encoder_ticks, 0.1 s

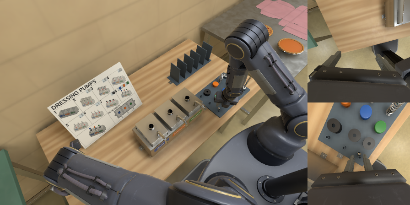R joints -28 61 -45 131 -42 -13 96, 341 -264 57, 13 -17 -98, -79 -61 0, 26. L joints 9 9 -25 101 -14 60 -47, 358 447 303, 0 0 -100, -35 -94 0, 110. Torso joints 587. Base. Camera 157 346 906, 45 -32 -83, -64 -76 -5
1734,2741,1532,3541,1575,1901,3142,26,2148,2154,1763,3192,1884,2736,1508,110,587,0,0,2048

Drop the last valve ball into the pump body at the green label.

1751,2789,1535,3520,1594,1871,3137,26,2148,2155,1763,3192,1884,2736,1508,110,587,0,0,2048
